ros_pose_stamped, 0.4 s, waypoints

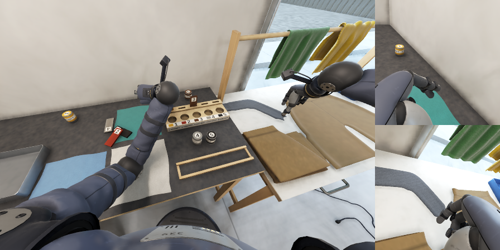R 560 -370 1033, 0 1 -100, 94 -35 0, 38, tips 15 10 124, 15 83 126, 6 44 74, -10 40 66, -22 39 60. L 598 210 1048, 75 6 -66, 3 -100 -6, 74, tips 15 -3 126, 24 -94 128, 6 -90 126, -10 -41 65, -21 -39 59. Base. Head 5 50. Camera 127 6 1392, 64 6 -77, 9 -100 0
right_pose: {position: {x: 0.5600, y: -0.3698, z: 1.0329}, orientation: {x: -0.820, y: -0.572, z: -0.004, w: 0.003}}
right_gripper: {position: 0.0383}
right_thumb: {thumb_x: 0.0154, thumb_y: 0.0102, thumb_z: 0.1244}
right_index: {index_x: 0.0148, index_y: 0.0834, index_z: 0.1256}
right_middle: {middle_x: 0.0064, middle_y: 0.0436, middle_z: 0.0742}
right_ring: {ring_x: -0.0100, ring_y: 0.0399, ring_z: 0.0661}
right_little: {little_x: -0.0216, little_y: 0.0390, little_z: 0.0595}
left_pose: {position: {x: 0.5984, y: 0.2104, z: 1.0482}, orientation: {x: -0.911, y: 0.001, z: -0.411, w: 0.033}}
left_gripper: {position: 0.0739}
left_thumb: {thumb_x: 0.0149, thumb_y: -0.0033, thumb_z: 0.1259}
left_index: {index_x: 0.0236, index_y: -0.0945, index_z: 0.1276}
left_middle: {middle_x: 0.0059, middle_y: -0.0899, middle_z: 0.1256}
left_ring: {ring_x: -0.0098, ring_y: -0.0405, ring_z: 0.0650}
left_little: {little_x: -0.0213, little_y: -0.0390, little_z: 0.0587}
base: {forward: 0.0000, left: 0.0000, turn_left: 0.000}
head: {pan: 0.086, tilt: 0.871}

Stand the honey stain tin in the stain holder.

right_pose: {position: {x: 0.5600, y: -0.3697, z: 1.0329}, orientation: {x: -0.820, y: -0.572, z: -0.003, w: 0.003}}
right_gripper: {position: 0.0382}
right_thumb: {thumb_x: 0.0154, thumb_y: 0.0104, thumb_z: 0.1244}
right_middle: {middle_x: 0.0064, middle_y: 0.0436, middle_z: 0.0743}
right_ring: {ring_x: -0.0100, ring_y: 0.0398, ring_z: 0.0662}
right_little: {little_x: -0.0216, little_y: 0.0391, little_z: 0.0596}
left_pose: {position: {x: 0.5814, y: 0.2577, z: 1.0509}, orientation: {x: -0.934, y: 0.111, z: -0.340, w: -0.001}}
left_gripper: {position: 0.0732}
left_thumb: {thumb_x: 0.0146, thumb_y: -0.0042, thumb_z: 0.1249}
left_index: {index_x: 0.0238, index_y: -0.0925, index_z: 0.1256}
left_middle: {middle_x: 0.0060, middle_y: -0.0888, middle_z: 0.1255}
left_ring: {ring_x: -0.0098, ring_y: -0.0409, ring_z: 0.0661}
left_little: {little_x: -0.0213, little_y: -0.0389, little_z: 0.0601}
head: {pan: 0.088, tilt: 0.872}
